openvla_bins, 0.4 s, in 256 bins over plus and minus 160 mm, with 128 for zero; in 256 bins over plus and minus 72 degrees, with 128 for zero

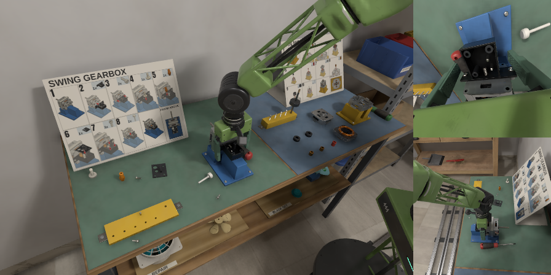R 87 44 867, 4 69 72, -87 37 -31, 104. Base. Camera 680, 8 -74 -67

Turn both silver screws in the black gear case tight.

130 114 116 135 137 119 255 128 128 128
